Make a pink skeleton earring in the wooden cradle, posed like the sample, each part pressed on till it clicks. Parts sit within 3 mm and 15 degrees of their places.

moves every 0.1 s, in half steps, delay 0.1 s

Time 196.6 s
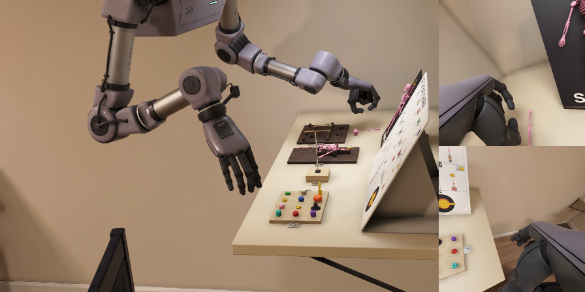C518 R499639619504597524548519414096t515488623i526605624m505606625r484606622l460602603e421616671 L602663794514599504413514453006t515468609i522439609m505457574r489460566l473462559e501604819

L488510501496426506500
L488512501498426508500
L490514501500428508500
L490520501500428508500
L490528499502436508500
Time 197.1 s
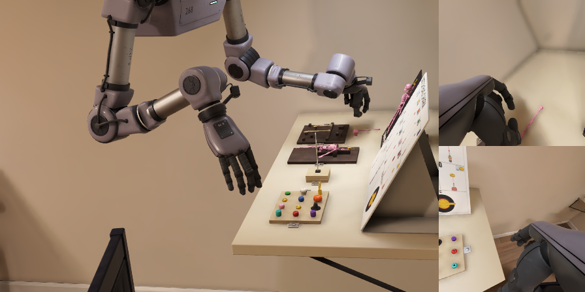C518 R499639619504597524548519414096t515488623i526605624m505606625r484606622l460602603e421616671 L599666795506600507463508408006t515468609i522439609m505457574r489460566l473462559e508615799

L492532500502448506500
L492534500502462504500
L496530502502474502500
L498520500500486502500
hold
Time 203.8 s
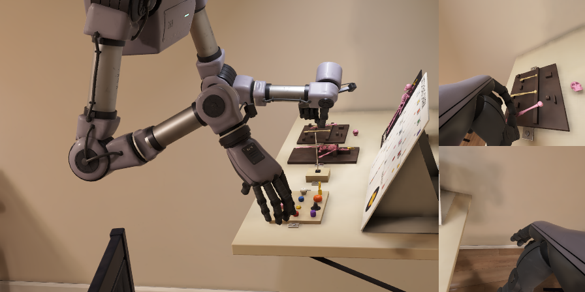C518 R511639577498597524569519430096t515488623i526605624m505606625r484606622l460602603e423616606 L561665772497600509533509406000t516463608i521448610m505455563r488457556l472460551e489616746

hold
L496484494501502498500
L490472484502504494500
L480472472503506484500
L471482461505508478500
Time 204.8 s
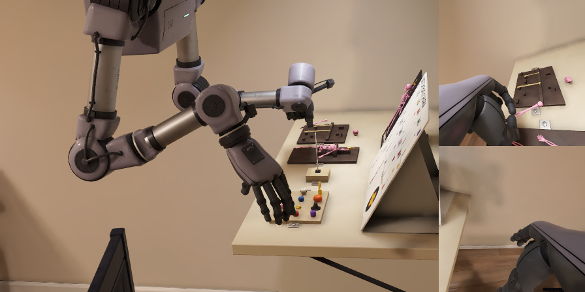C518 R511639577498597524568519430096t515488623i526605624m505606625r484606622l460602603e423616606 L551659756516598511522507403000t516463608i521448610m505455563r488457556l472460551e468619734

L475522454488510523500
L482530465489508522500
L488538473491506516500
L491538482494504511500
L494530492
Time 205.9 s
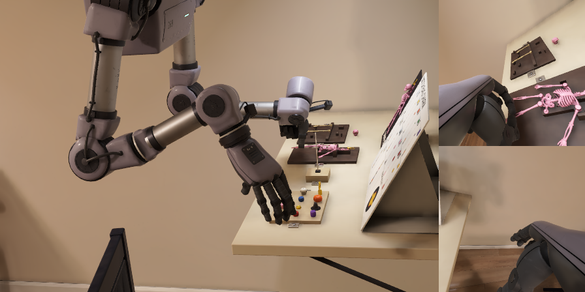C518 R511639577498597524569519430096t515488623i526605624m505606625r484606622l460602603e423616606 L544670742498600500512500401000t516463608i521448610m505455563r488457556l472460551e466620723

L501508485499498497500
L501510490
L501506498501500498500
hold
hold
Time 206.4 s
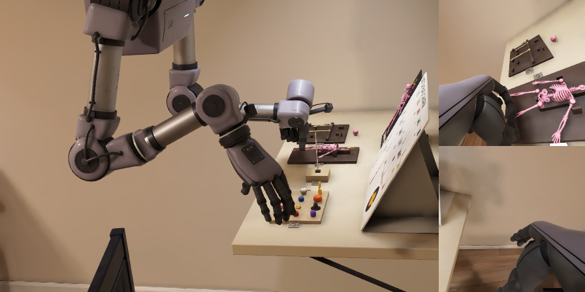C518 R511639577498597524569519430096t515488623i526605624m505606625r484606622l460602603e423616606 L544672740499600500513500401000t516463608i521448610m505455563r488457556l472460551e466620721

L500502500
L500504500
L500504500
L500504500
hold
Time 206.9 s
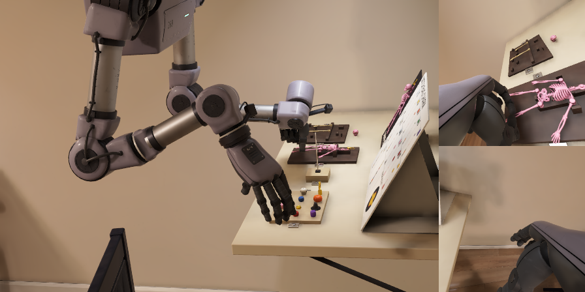C518 R511639577498597524569519430096t515488623i526605624m505606625r484606622l460602603e423616606 L544672740499600500512500401000t516463608i521448610m505455563r488457556l472460551e466620721

L500502500
L500502500
L500502500
hold
hold
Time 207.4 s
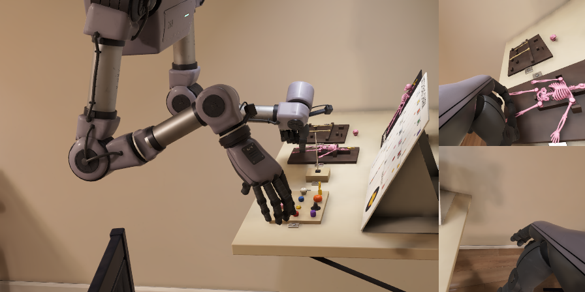C518 R511639577498597524569519430096t515488623i526605624m505606625r484606622l460602603e423616606 L544673740499600500512500401000t516463608i521448610m505455563r488457556l472460551e466620721

Lt501495497i500504498
Lt500498499i500501499
Lt500501500i500499500
hold
Lt500502500i500499500
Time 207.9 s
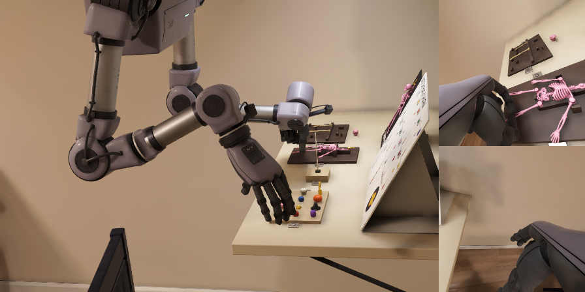C518 R511639577498597524569519430096t515488623i526605624m505606625r484606622l460602603e423616606 L544673740499600500512500401000t516463608i521447610m505455563r488457556l472460551e466620721

Lt500504500i501495500m500501504r500501504l500501503
Lt500506500i501492500m500502507r500502506l500501504
Lt500504500m500501508r500503507l500501504
Lt500501500m500500506r500501505l500501504
Lm500499504r500500504l500501504
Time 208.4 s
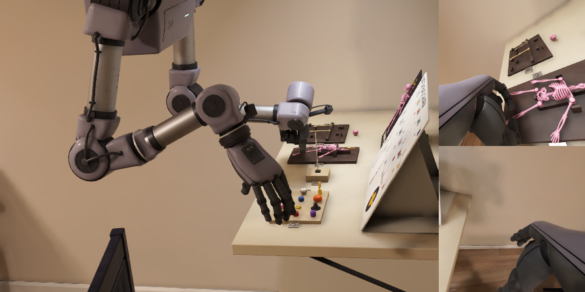C518 R511639577498597524569519430096t515488623i526605624m505606625r484606622l460602603e423616606 L544673740499600500512500401005t515469608i522439610m505457570r489460563l473461555e466620721

Ll500501503
Lm500500502l500501502
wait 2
L500494500
L500488500
L500482500
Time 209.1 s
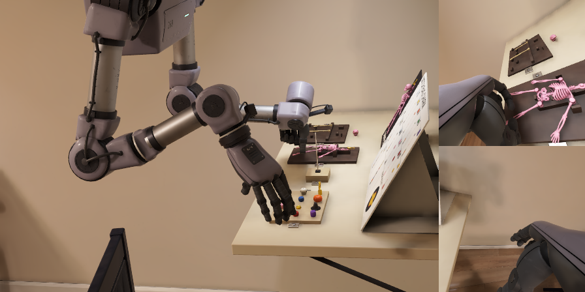C518 R511639577498597524569519430096t515488623i526605624m505606625r484606622l460602603e423616606 L544672740499600500512500401005t516468608i522439610m505457574r489460566l473462559e466620721

L500478500501502498500
L505474497503514492500
L510472495505530485500
L513476492510544476500
L516486490513554468500
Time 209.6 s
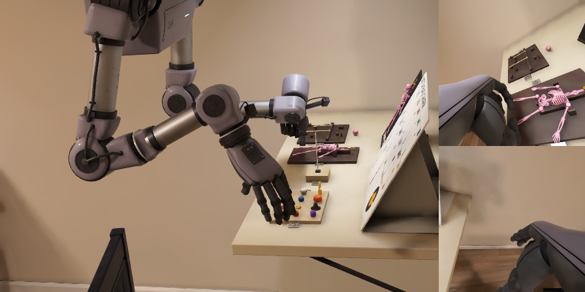C518 R512639577498597524569519430096t515488623i526605624m505606625r484606622l460602603e423616606 L546666740505600502501502400005t516468608i522439610m505457574r489460566l473462559e462619720

L518492489516560470500
L523492489521566473500
L525490487520568483500
L530488487521570494500
L531484489523570499500
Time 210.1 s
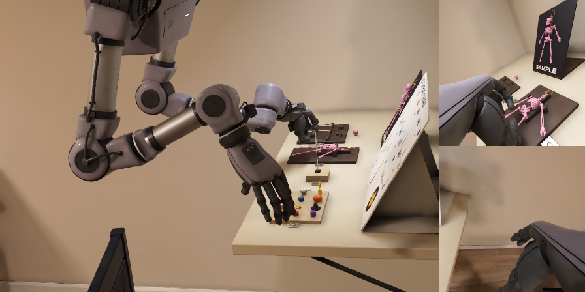C518 R511639576498597524569519430096t515488623i526605624m505606625r484606622l460602603e423616606 L552663737530595507449522417005t516468608i522439610m505457574r489460566l473462559e444614723

L529482489523566501500
L524484491520558502500
L520486492518548502500
L515490492515536501500
L512494496508526501500
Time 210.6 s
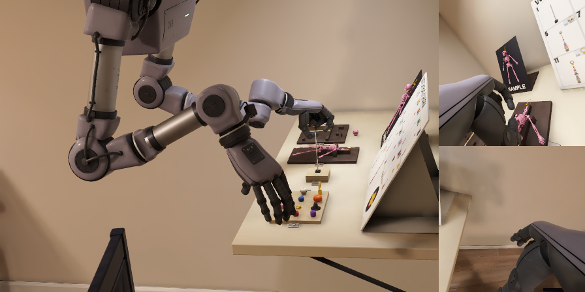C518 R511639577498597524569519430096t515488623i526605624m505606625r484606622l460602603e423616606 L560658734532594509413533464005t516468608i522439610m505457574r489460566l473462559e443613734

L507496498504514499500
hold
hold
hold
hold
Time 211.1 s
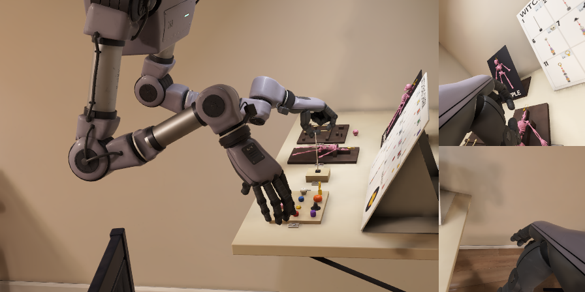C518 R511639577498597524569519430096t515488623i526605624m505606625r484606622l460602603e423616606 L561657734534594509409535476005t516468608i522439610m505457574r489460566l473462559e443612737

Lt512496502i501491504m500500506r500501502
Lt534479500i503465510m500489531r500501516l500501506
Lt544461489i506434498m500446550r499475548l499493528
Lt534448474i507434484m500403528r494423546l492457543
Lt505447466i505456478m500405493r492403516l484421522
L500500500t494466476m500444476r493427486l484425495
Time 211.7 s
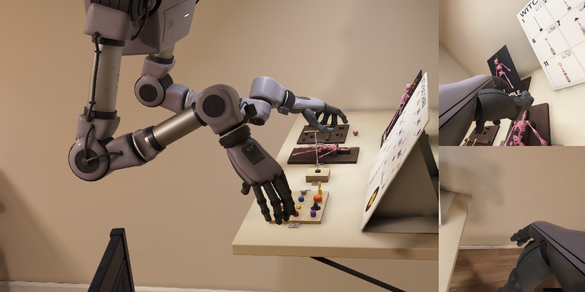C518 R511639577498597524569519430096t515488623i526605624m505606625r484606622l460602603e423616606 L561657734533594509409535476028t564432599i528375612m505403627r487433616l472453591e443612737

Lt488483489i500496496m500489492l492465487
Lt494499501i499510510m500507506r499490492l498493494
Lt496513509i495539527m500548520r502519512l501506504
Lt491528512i493570528m500588499r506566515l508537513
Lt480540508i492578514m500587466r508594483l515571495
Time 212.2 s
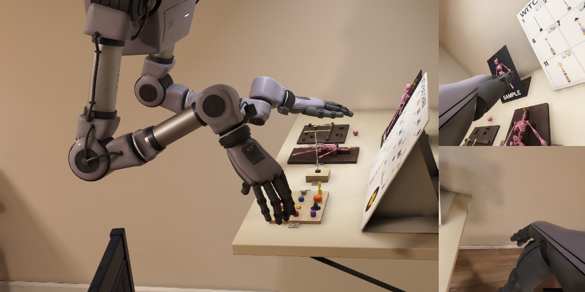C518 R511639577498597524569519430096t515488623i526605624m505606625r484606622l460602603e423616606 L561657734534594509409535476017t555401579i529371612m505367618r481364606l457385592e443612737

Lt470543498i495552501m500553453r505572449l513567468
Lt475532495l507537457
Lt486517494i499507498m500503490
Lt496504497m500501494r500500494l500501491
L499502497t498502498i500504499m500500496l500500497
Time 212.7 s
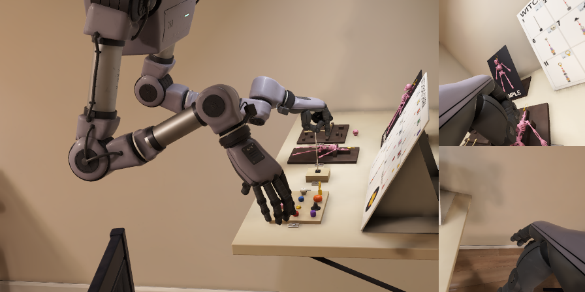C518 R511639577498597524569519430096t515488623i526605624m505606625r484606622l460602603e423616606 L561657734534594509409535476000t523453582i521448626m505457579r489460568l473462562e443612737

L497512484i500504499
L495524471499500502500
L495534471
L496540482
L496538492
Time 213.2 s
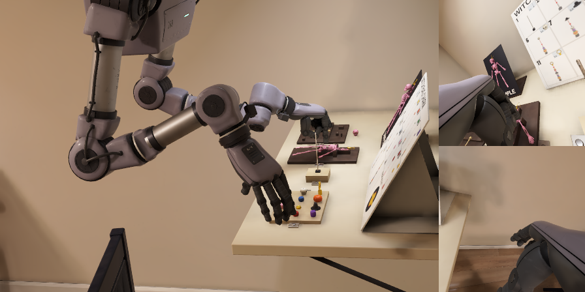C518 R511639576498597524568519430096t515488623i526605624m505606625r484606622l460602603e423616606 L560662729533594509409534476000t521455580i520453625m505457575r489460566l473462559e443613731

L499530497
L501522498
L500520500
L500516500
L500512500
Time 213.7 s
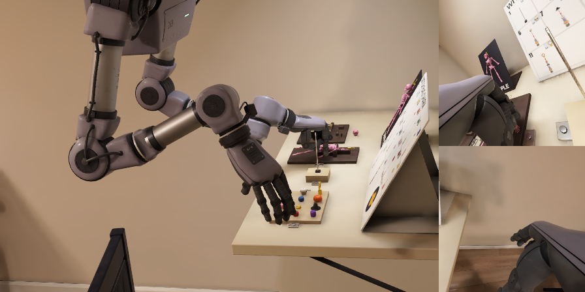C518 R511639577498597524569519430096t515488623i526605624m505606625r484606622l460602603e423616606 L560670728533594509409534476000t521455580i520453625m505457575r489460566l473462559e444614731

L499506502
L496502505
L496500505
L496500505
hold
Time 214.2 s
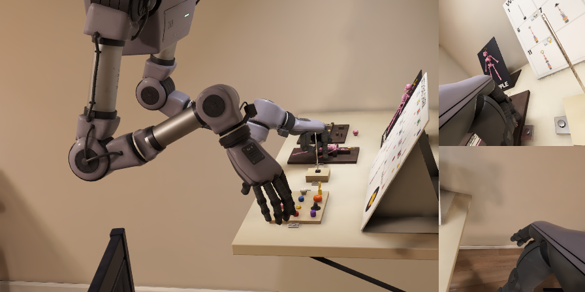C518 R511639577498597524569519430096t515488623i526605624m505606625r484606622l460602603e423616606 L559672728533594509409534476000t521455580i520453625m505457575r489460566l473462559e444614732

L497500503
L496500505
L498500506
L498500506
L497500503
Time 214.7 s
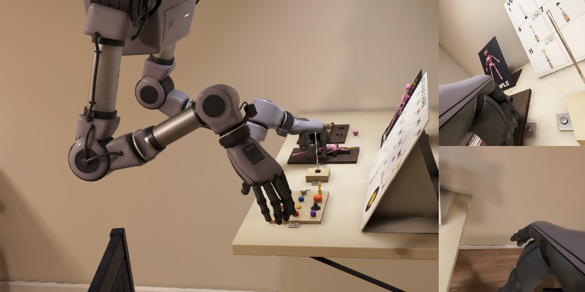C518 R511639577498597524569519430096t515488623i526605624m505606625r484606622l460602603e423616606 L559672730533594509409534476000t521455580i520453625m505457575r489460566l473462559e444613734

L497500503
L497500503
hold
hold
L501498498
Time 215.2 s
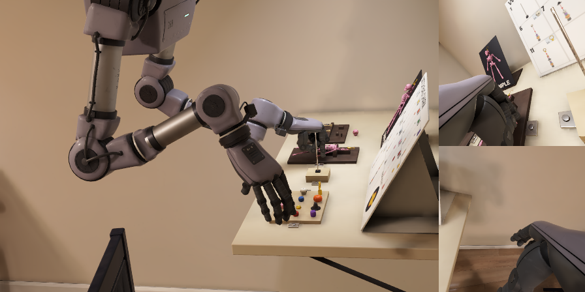C518 R511639577498597524569519430096t515488623i526605624m505606625r484606622l460602603e423616606 L558672730533594509409534476000t521455580i520453625m505457575r489460566l473462559e443613735

L503492499
L501474509
L501458523
L497466541
L496482556
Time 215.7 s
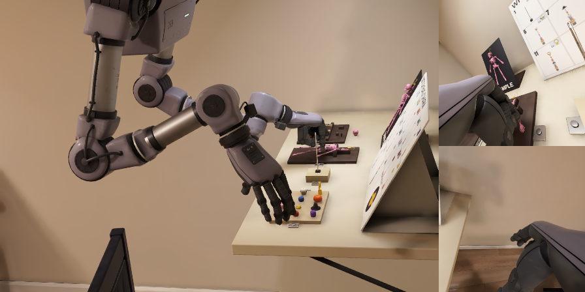C518 R511639577498597524569519430096t515488623i526605624m505606625r484606622l460602603e423616606 L558666733533594509409534476000t521455580i520453625m505457575r489460566l473462559e442612737

L494492563
L495498561
L495502553
L495502547
L496502537
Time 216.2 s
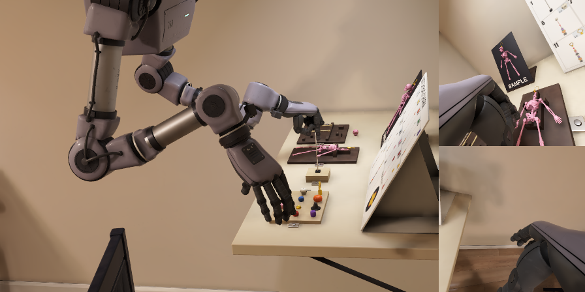C518 R511639577498597524569519430096t515488623i526605624m505606625r484606622l460602603e423616606 L557664748533594509409534476000t521455580i520453625m505457575r489460566l473462559e443606757

L497504528
hold
L501502504
L500500500
hold
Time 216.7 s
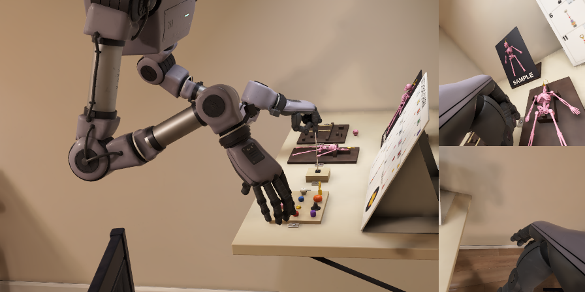C518 R511639577498597524569519430096t515488623i526605624m505606625r484606622l460602603e423616606 L556665755533594509409534476000t521455580i520453625m505456575r489460566l473462559e444602765

L501498498
L501488492
L501482484
L501502484
L502528486
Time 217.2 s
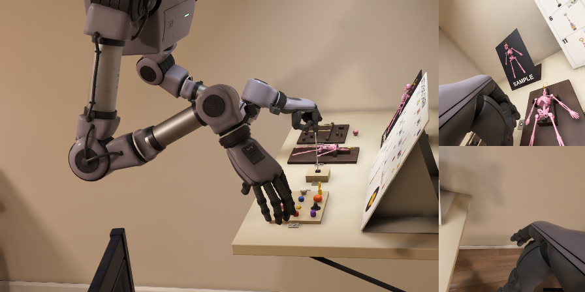C518 R511639577498597524569519430096t515488623i526605624m505606625r484606622l460602603e423616606 L556662753533594509409534476000t521455580i520453625m505456575r489460566l473462559e443602763

L501532492
L499526497
L499522502
L502520501
L501516498
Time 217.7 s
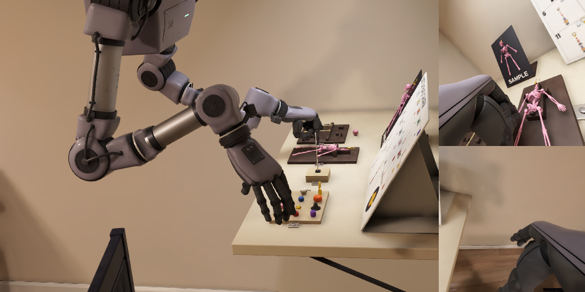C518 R511639577498597524568519430096t515488623i526605624m505606625r484606622l460602603e423616606 L556669751533594509409534476000t521455580i520453625m505456575r489460566l473462559e444605759

L500512500
L501506503
L503502505
L503500505
L503500505
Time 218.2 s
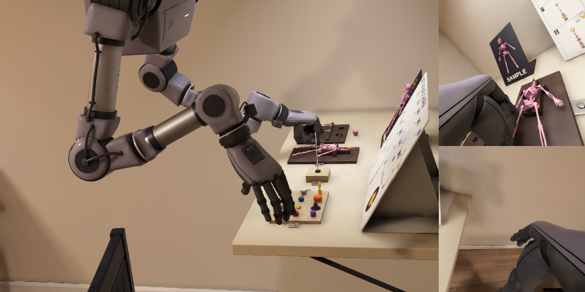C518 R511639577498597524569519430096t515488623i526605624m505606625r484606622l460602603e423616606 L557672751533594509409534476000t521455580i520453625m505456575r489460566l473462559e445606758

hold
L503500503
L503500505
L503500505
L503500503
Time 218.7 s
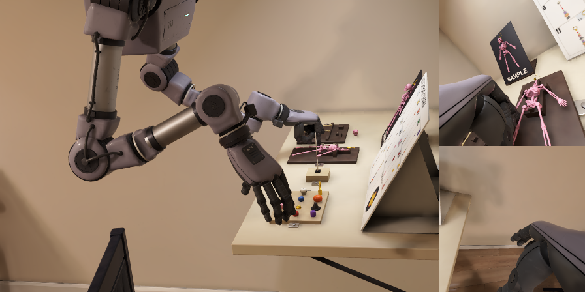C518 R511639577498597524569519430096t515488623i526605624m505606625r484606622l460602603e423616606 L558672752533594509409534476000t521455580i520453625m505456575r489460566l473462559e446606759

L503500503
hold
hold
L499498497
L499492496
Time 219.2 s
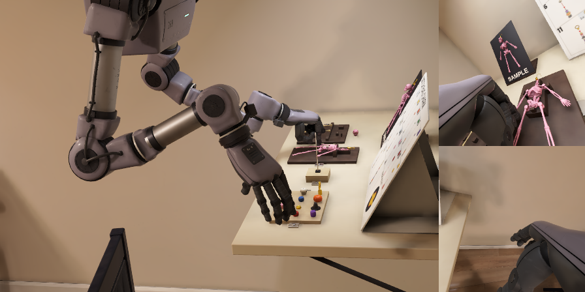C518 R511639577498597524569519430096t515488623i526605624m505606625r484606622l460602603e423616606 L558672753533594509409534476000t521455580i520453625m505456575r489460566l473462559e447606760

L504472493
L512456489
L527462483
L539480477
L544494475
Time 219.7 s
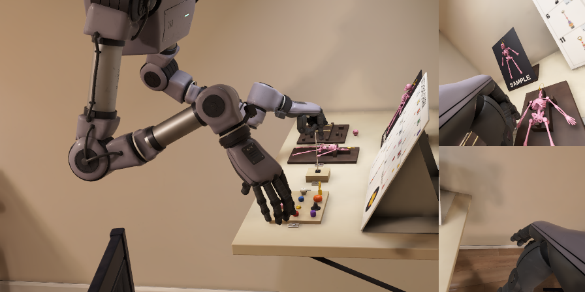C518 R511639577498597524569519430096t515488623i526605624m505606625r484606622l460602603e423616606 L561665751533594509409534476000t521455580i520453625m505457575r489460566l473462559e447607759

L537500478
L526506485
L518510491
L510506495
hold
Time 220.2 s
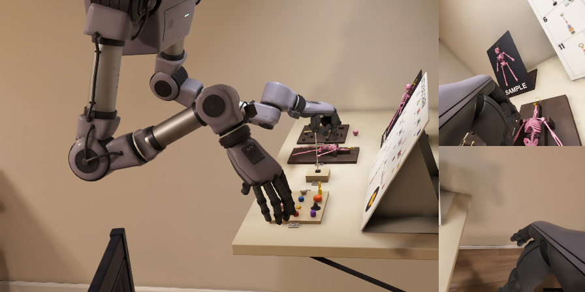C518 R511639577498597524569519430096t515488623i526605624m505606625r484606622l460602603e423616606 L570665746533594509409534476000t521455580i520453625m505456575r489460566l473462559e453612751

hold
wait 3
L499500502
hold
hold
hold
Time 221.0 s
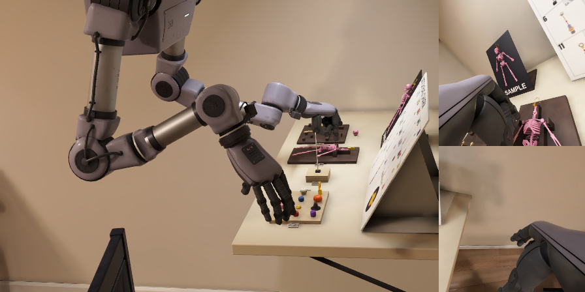C518 R511639577498597524569519430096t515488623i526605624m505606625r484606622l460602603e423616606 L570665746533594509409534476000t521455580i520453625m505456575r489460566l473462559e454612751

L500508500
L500516500
L500516500499500497500
L498514499
L496514499500500500500
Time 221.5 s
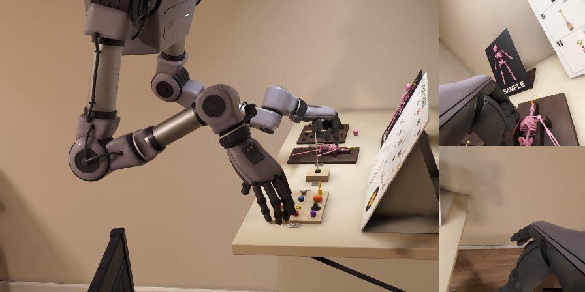C518 R511639577498597524569519430096t515488623i526605624m505606625r484606622l460602603e423616606 L570668746534594508409535476000t521455580i520453625m505457575r489460566l473462559e454613750

L495516496
L492518497
L490522499
L490522499
hold
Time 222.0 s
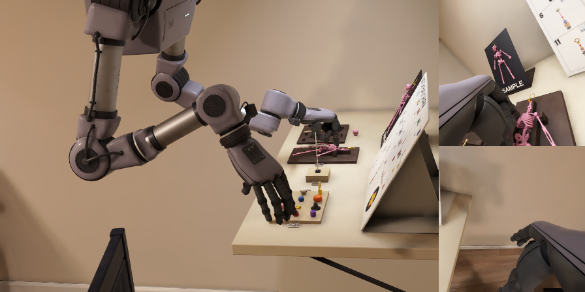C518 R512639577498597524569519430096t515488623i526605624m505606625r484606622l460602603e423616606 L570670745535593508410536476000t521455580i520452625m505457575r489460566l473462559e454613750

hold
L493520502i500502499
L496514501i500503499
L499506502
L501498503i500502499
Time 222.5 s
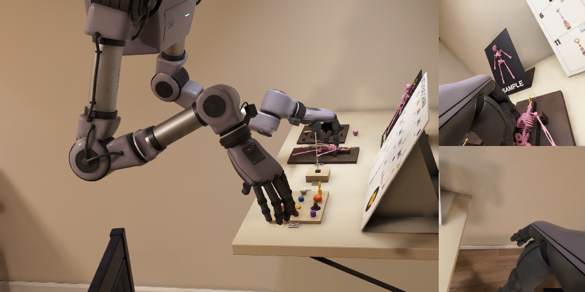C518 R512639577498597524569519430096t515488623i526605624m505606625r484606622l460602603e423616606 L570669745534594508410535476000t521455580i521451625m505456575r489460566l473462559e453613750

L504490501i500503499
L513480494
L520472483i500499500
L527480475
L530494472
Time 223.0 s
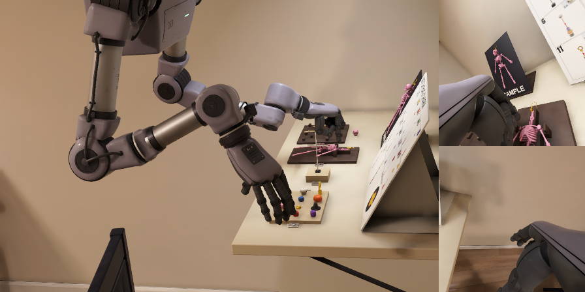C518 R511639577498597524569519430096t515488623i526605624m505606625r484606622l460602603e423616606 L573665743534594508409535476000t521456580i520455624m505457575r489460566l473462559e455614748

L525502475
L518506483
L509506492
hold
hold
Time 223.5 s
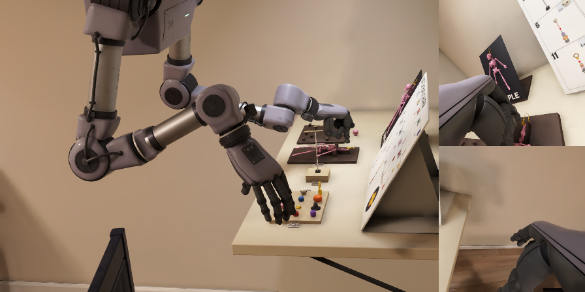C518 R511639577498597524569519430096t515488623i526605624m505606625r484606622l460602603e423616606 L578666739533594509409534476000t521456580i520455624m505456575r489460566l473462559e460617742

hold
L500506500
L501514503
L501514503
L499512502
L496514499
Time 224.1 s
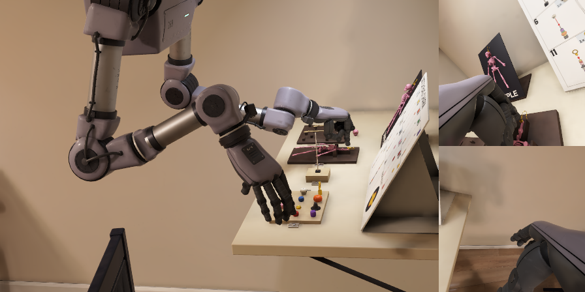C518 R511639577498597524569519430096t515488623i526605624m505606625r484606622l460602603e423616606 L578668739533594508409535476000t521456580i520455624m505456575r489460566l473462559e461617742

L494516498
L492518499i500498501
L487522500i500499500
L487522500i500498501
Li500499500
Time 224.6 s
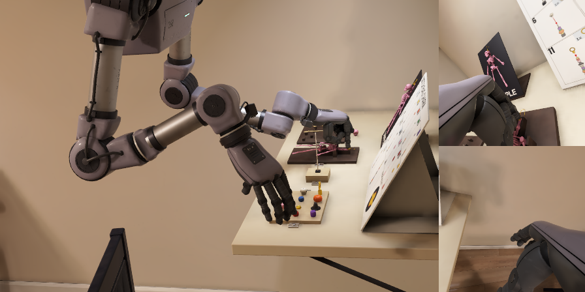C518 R512639577498597524569519430096t515488623i526605624m505606625r484606622l460602603e423616606 L577669739535593508410536476000t521456580i520452625m505457575r489460566l473462559e460616741

Li500501500
L493520502
L497514501i500504499
L499506502i500501500
L502498501i500501500
